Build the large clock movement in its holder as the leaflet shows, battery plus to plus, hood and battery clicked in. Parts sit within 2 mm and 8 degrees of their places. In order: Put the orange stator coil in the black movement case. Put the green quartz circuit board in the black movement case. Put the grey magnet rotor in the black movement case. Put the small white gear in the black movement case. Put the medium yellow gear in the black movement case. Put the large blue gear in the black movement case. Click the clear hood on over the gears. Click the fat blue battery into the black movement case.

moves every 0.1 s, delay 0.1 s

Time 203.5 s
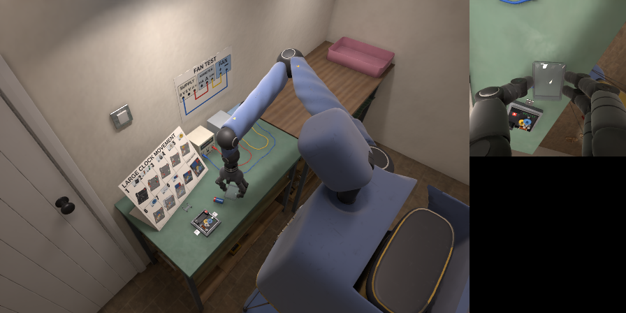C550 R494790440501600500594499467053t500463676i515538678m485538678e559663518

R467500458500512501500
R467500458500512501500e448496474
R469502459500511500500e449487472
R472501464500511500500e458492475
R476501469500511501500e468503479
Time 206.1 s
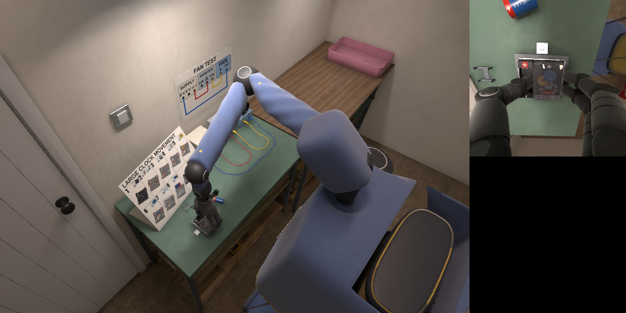C550 R468798407500600499576499435053t500463676i515538678m485538678e514668494

R500501499
R500503499
R500504498
R500505498
R500507499
R500508499
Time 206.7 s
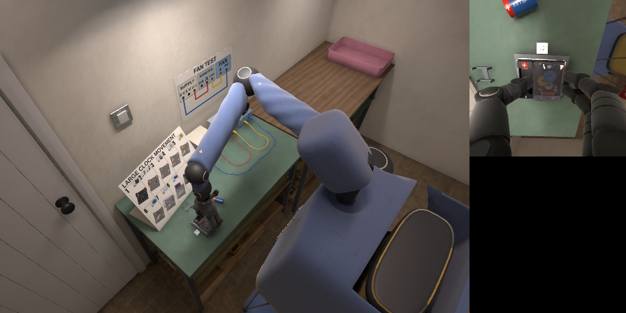C550 R467799407500600499576499435053t500463676i515538678m485538678e514669494

R500508499
hold
R500506499
R500503499
R501502498
R500500498
hold
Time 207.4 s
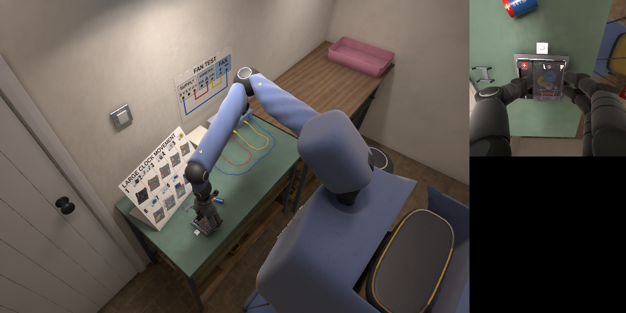C550 R467799407500600499576499435053t500463676i515538678m485538678e514669494

hold
R500499499
R500498499
R500497498
hold
R501497499
hold
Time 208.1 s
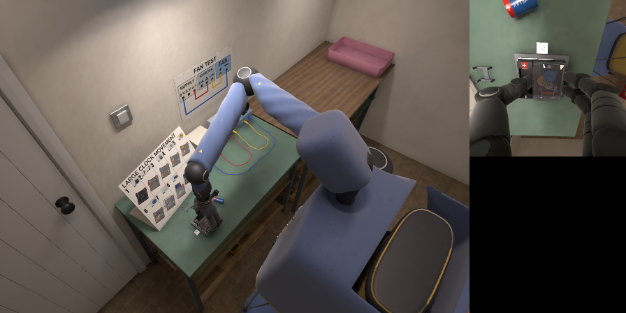C550 R467798407500600499576499435053t500463676i515538678m485538678e514669494

hold
hold
R500500498
R500501498
R500502499
R500502499t500517496i500487498m500487498e500499500
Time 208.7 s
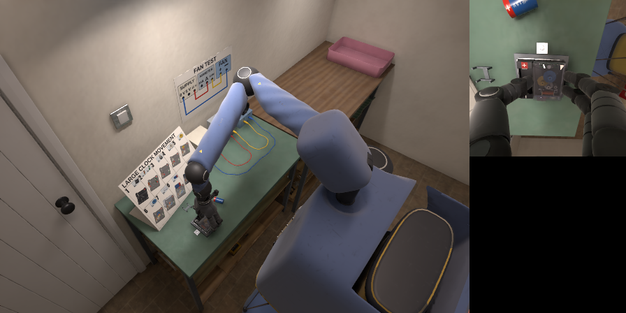C550 R468799407500600500576499435053t500463676i515538678m485538678e514669494

Rt500506499i500496500m500495500e500498500
Rt500499500i500501500m500501500
Rt500498500i500502500m500502500
Rt500497500i500503500m500503500
Rt500496500i500504500m500504500
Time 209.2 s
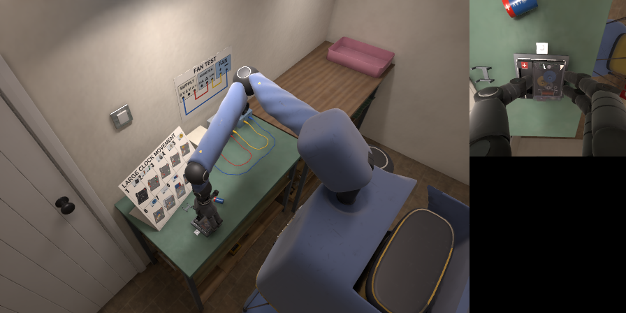C550 R468799407500600499576499435058t500460676i515540678m485540678e513669494

hold
Rt500497500i500502500m500502500
Rt500498500
hold
Rt500499500
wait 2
R500497499
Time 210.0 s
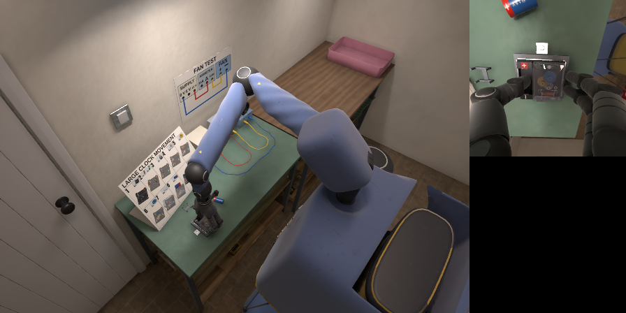C550 R468799407500600499576499435065t500456676i515543678m485543678e513669494

R500494499
R500490499
R501486499501498501500
R501483499501495503500
R502482501502493504500t500504500i500496500m500496500
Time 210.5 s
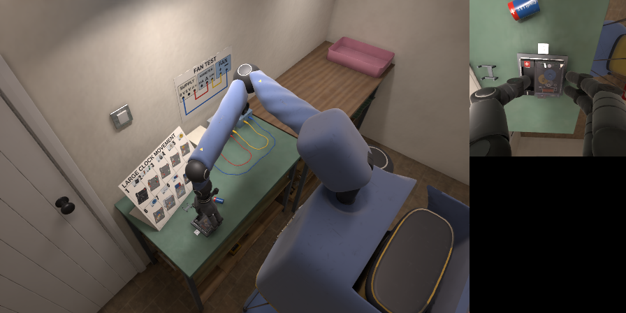C550 R468795407499600500577501436065t500456676i515543678m485543678e514666494

R503483503503489505500t500512500i500488500m500488500
R503486505503485506500t500512500i500488500m500488500
R504489506503484505500t500512500i500488500m500488500
R505490508504484505500t500507499i500494499m500494499
R505492508505483506500t500502500i500498500m500498500
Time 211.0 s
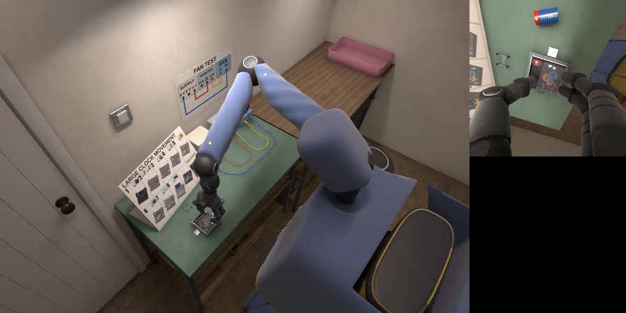C550 R469787411487599504591513460037t500470676i515529678m485529678e520658498

R505494508505483506500t500507498i500494499m500494499e513493507
R505496508505484505500t500516495i500487497m500487497
R506498508505484505500t500503500i500498500m500498500
R505499508506484505500t500494502i500503501m500503501
R505499508506484505500
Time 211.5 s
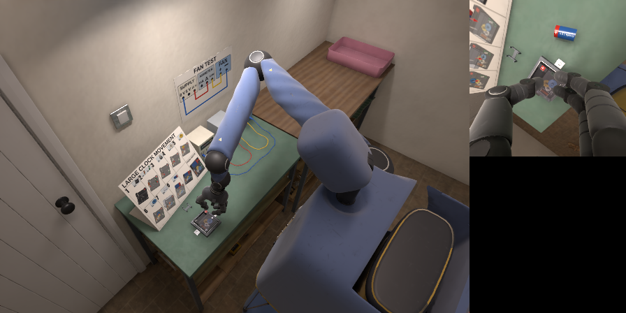C550 R472785416475597508596525492025t500477675i515524677m485524677e526656501

R505499508506484505500
R506500509507484504500
R505500509507484503500e514501508
R505499508507484502500
R505498508507484500500
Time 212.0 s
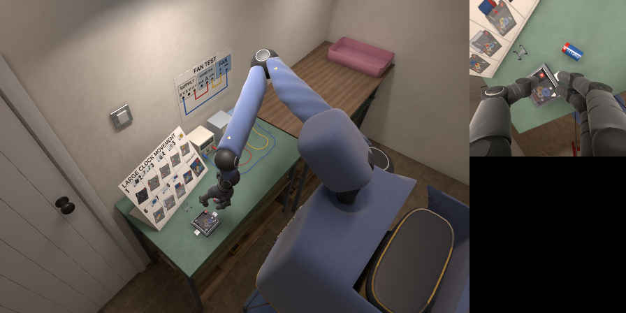C550 R474785422466593510592531525034t500471676i515527678m485527678e533656506

R505499508506485497500
R504499508506485495500
R503499509506485493500
R503499509506485491500
R503498508505484490500
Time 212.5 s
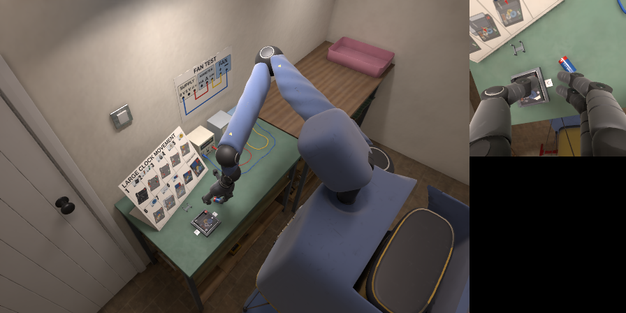C550 R477786427472595511583518554034t500471676i515527678m485527678e535653507

R503498508505484490500e501490499
R504499509505485491500e499489497
R504500508504485490500
R503502508504484490500
R503503509504484490500
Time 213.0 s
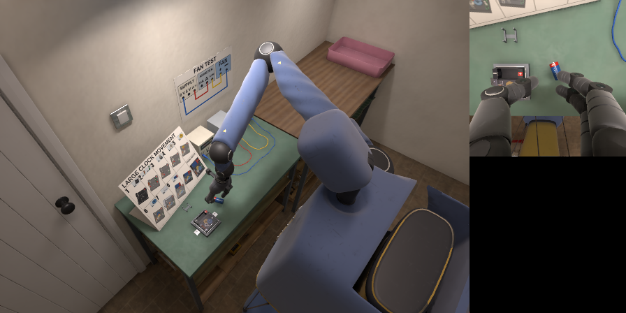C550 R478786432485598513566501575034t500471676i515527678m485527678e534649505

R503505508503485490500
R503507507502485490500
R503509506502485490500
R502510504502487491500
R501511503502490492500
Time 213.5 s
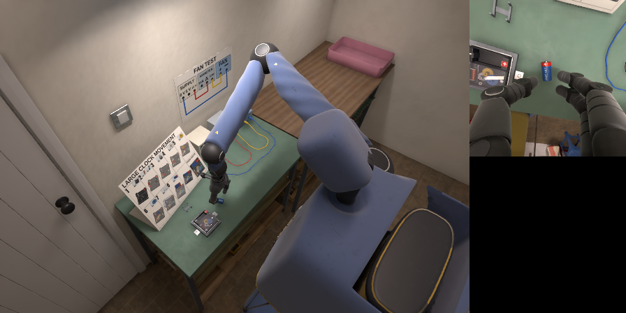C550 R480791437500599515538486591034t500471676i515527678m485527678e529649502

R500510502501493493500
R500507501501496496500
R501504499
R501502499
R500501499
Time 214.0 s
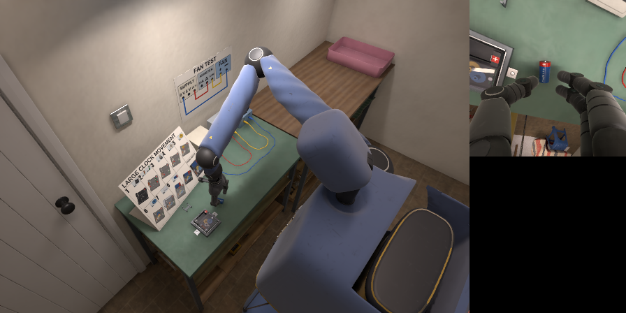C550 R481795438505599516531483594034t500471676i515527678m485527678e525651500

hold
hold
hold
R498501499500500499500
R496503500e498501499
R495504500
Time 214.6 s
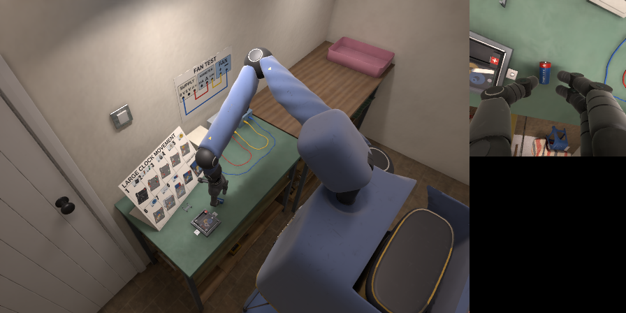C550 R480796438506598516531483594034t500471676i515527678m485527678e524652499

R495504500
R497505499
R499505499
R500505499
R500505498
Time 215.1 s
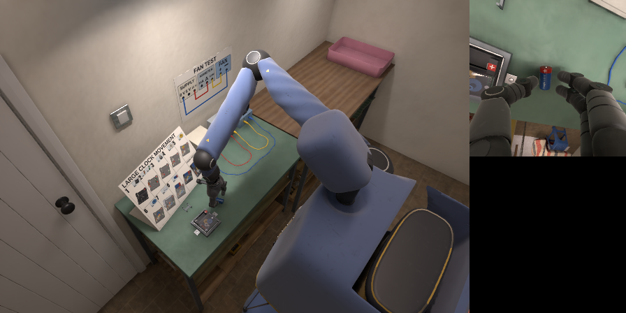C550 R478799439506598516531483594034t500471676i515527678m485527678e523654499

R500506498
R500506498
R500505499
R500504499
R500503499
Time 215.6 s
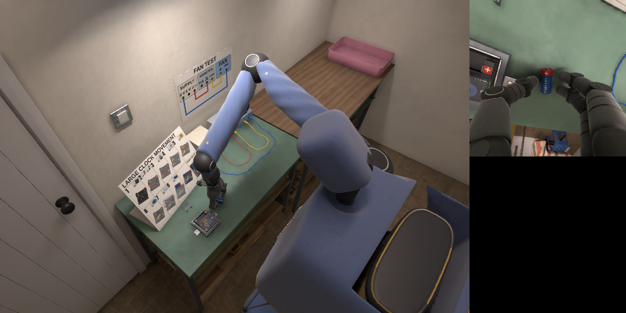C550 R478803439506598516531483594034t500471676i515527678m485527678e522657499

hold
R500500499
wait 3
Rt500504500i500496500m500496500
hold
Rt500505500i500496500m500496500
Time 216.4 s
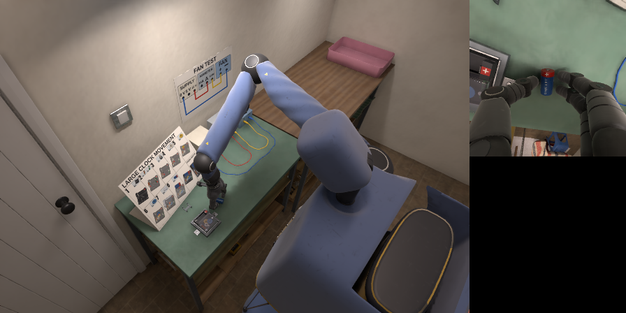C550 R478804439506598516531483594031t500473676i515525678m485526678e522658499

Rt500504500i500496500m500496500
Rt500504500i500496500m500496500
Rt500504500i500496500m500496500
Rt500499500i500501500m500495500
Rt500502499i500499499m500499499
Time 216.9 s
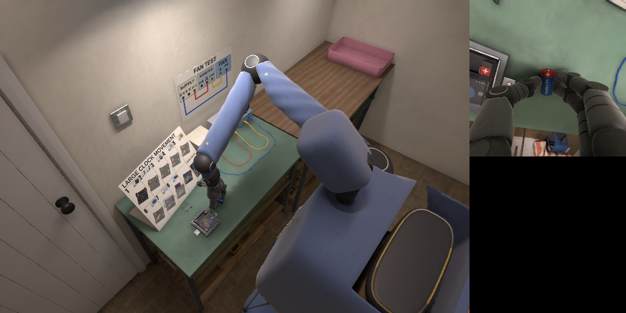C550 R478804439506598516531483594022t500477677i515521678m485521678e522658499

Rt500505498i500496499m500497499
Rt500509497i500494498m500496498
hold
hold
R500497498m500495499
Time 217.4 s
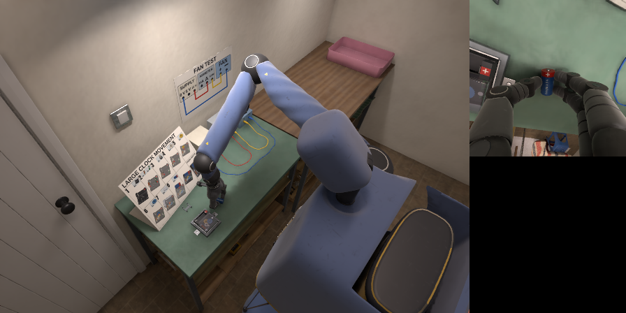C550 R478804439506598516531483594020t500478676i515520678m485520678e522658499

R500496498
R500494499
R500492499
R500490499
R500490498
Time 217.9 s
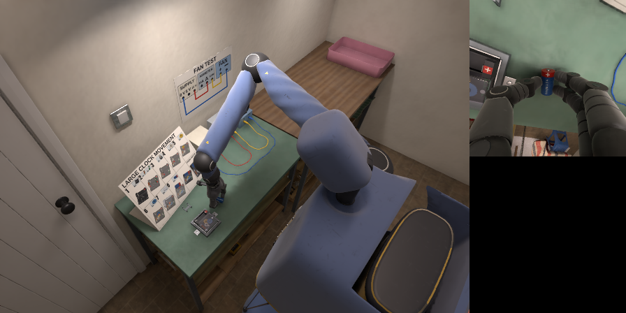C550 R478802439506598516531483594020t500478676i515520678m485520678e522656499

R500490498
R500491498
R500494499
hold
hold
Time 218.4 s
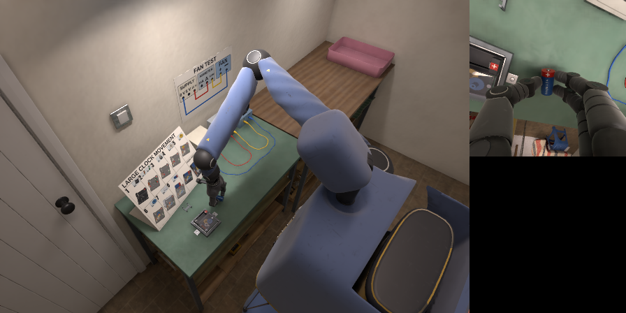C550 R478798439506598516531483594020t500478676i515520678m485520678e523653499

R500497499500501500500
R500495498500502500500
R499492497499505500500
R498489496499509500500
R496487495498513500500
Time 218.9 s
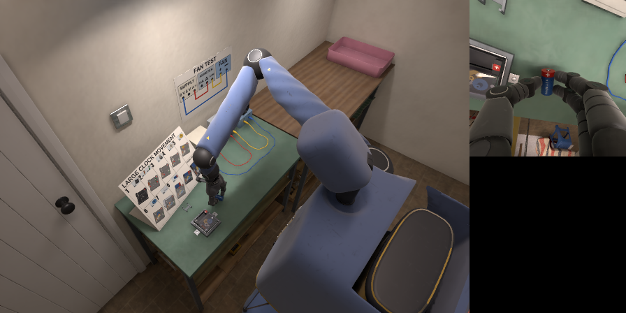C550 R478795438507599515536484592020t500478676i515520678m485520678e524652500

R495486494498516500500e505496503
R494487493498518500500e503497502
R493489491498518500500e502498501
R493491490498518499500e501502501
R493492491498518499500
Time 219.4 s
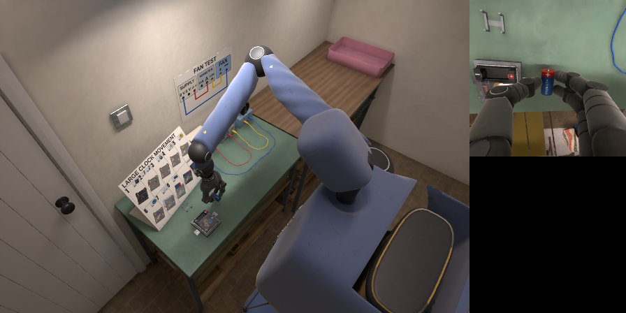C550 R475789434511599508565487574020t500478676i515520678m485520678e525650500

R493493491498518499500
R494495491498518499500
R493497491498518498500
R492498491499518498500
R493499491499517498500m500494498
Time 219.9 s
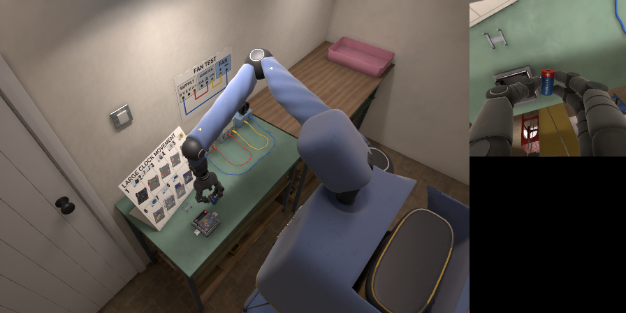C550 R471787430515599500587487548020t500478676i515520678m485520678e524654500

R494499491499517498500e497506499
R493499491499518498500e495497496
R493499490499518497500e492492493
R493499490499518497500e494497495
R493498491500518497500
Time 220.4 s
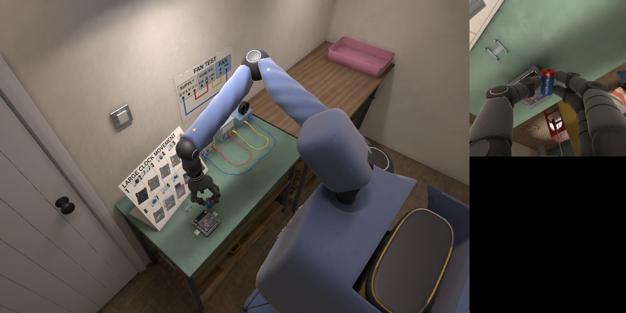C550 R468787426519598493596483520020t500478676i515520678m485520678e522653498

R493499491500518497500
R493499491500517496500
R493499491500517496500
R492499491500518496500
R494500491500517495500
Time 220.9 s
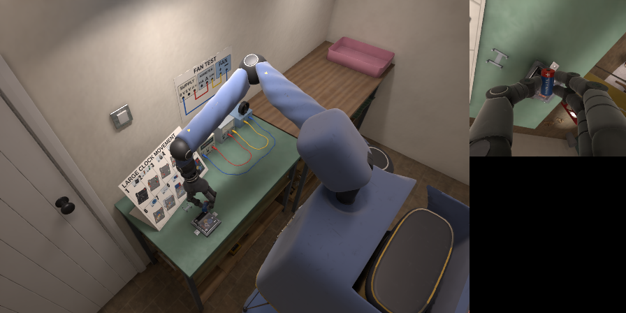C550 R464787421522597486596476487020t500478676i515520678m485520678e519657497

R494501491500517495500
R492501491501517495500
R493502491501517495500
R494503492501517495500e496509498
R495503493501516495500e494500495
